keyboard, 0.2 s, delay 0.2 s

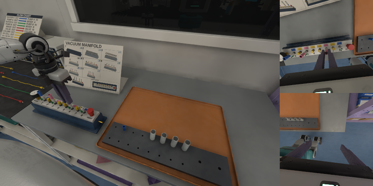R 389 129 -15, 0 100 0, 89 0 -45, 128. L -339 397 389, 0 100 0, 95 0 -32, 14. Base. Head 27 42. Camera 534, 0 67 74, 100 0 0

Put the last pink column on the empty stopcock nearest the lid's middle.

L> z15
